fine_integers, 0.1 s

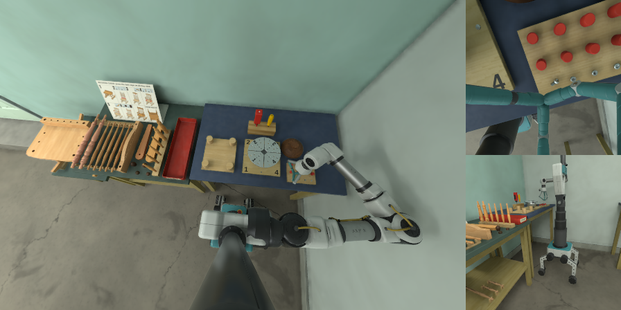R 332 -342 914, -1 -1 -100, -74 -68 1, 0, tips 0 -5 168, 5 4 168, -5 3 168. Base. Camera 63 -4 1851, 36 4 -93, 11 -99 -1
33248,-34220,91368,28688,-12609,-62,0,0,-498,16795,547,350,16812,-542,314,16824,0,0,0

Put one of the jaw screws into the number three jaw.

32605,-36375,91284,27337,-15431,25,0,0,-232,16639,252,153,16642,-252,124,16645,0,-12,0
